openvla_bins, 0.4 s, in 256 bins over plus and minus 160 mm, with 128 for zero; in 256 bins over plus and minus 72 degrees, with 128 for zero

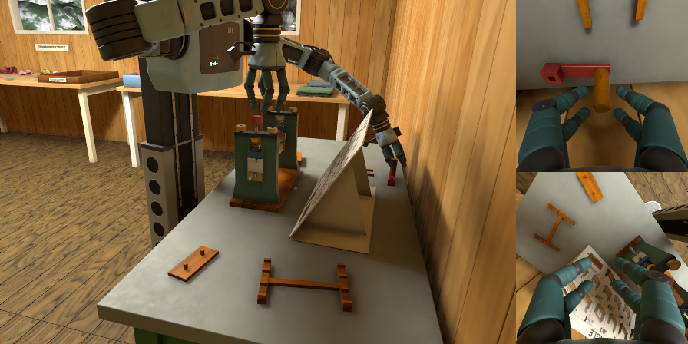R 18 -154 823, -1 94 35, -50 -31 81, 28, tips 19 -22 131, 19 23 131, -19 22 131, -19 -22 131. L 499 -32 1280, 46 88 14, 37 -34 87, 36, tips 19 26 131, 19 -26 131, -19 -26 131, -19 25 131. Base. Camera 481, 1 -93 -36

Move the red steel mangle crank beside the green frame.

128 128 128 128 128 128 63 128 128 128 128 128 128 128 128 128 128 128 128 128 129 129 128 128 128 76 128 123 128 128 133 128 128 133 128 128 123 128 128 128 128
